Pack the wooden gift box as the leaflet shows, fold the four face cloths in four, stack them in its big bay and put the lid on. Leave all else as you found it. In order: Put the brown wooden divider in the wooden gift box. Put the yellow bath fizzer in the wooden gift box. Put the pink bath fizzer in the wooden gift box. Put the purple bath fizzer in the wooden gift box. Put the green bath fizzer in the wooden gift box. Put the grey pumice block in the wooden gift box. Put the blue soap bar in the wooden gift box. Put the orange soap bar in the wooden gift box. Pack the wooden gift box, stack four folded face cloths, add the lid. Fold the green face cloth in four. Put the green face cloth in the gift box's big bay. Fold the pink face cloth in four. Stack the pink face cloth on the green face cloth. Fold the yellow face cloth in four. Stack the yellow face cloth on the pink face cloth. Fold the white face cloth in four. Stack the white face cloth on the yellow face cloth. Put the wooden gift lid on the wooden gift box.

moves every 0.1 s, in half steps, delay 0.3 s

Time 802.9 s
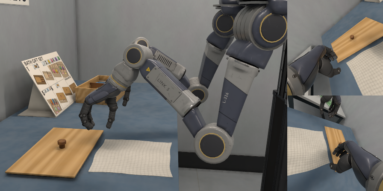C515 R480584519500600500429500429032t515524624i521570626m504570625r488571621l473572610e557577551 L471581459500600502600500491035t515478625i521428625m504428625r487427622l473425609e548579423

hold
hold
R500506500500506500500t500498500i500502500m500502500r500502500l500502500 L502508500
R498512500500514500500 L500518502
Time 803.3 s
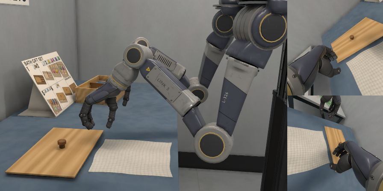C515 R480584519500600500429500429032t515524624i521570626m504570625r488571621l473572610e557577552 L471581459500600502600500491035t515478625i521428625m504428625r487427622l473425609e548579423

R496516499498524500500 L499526504
R494522499498530501500 L499532504
R492524498500532502500 L497536503500498500500
R492524498500532500500 L497536503
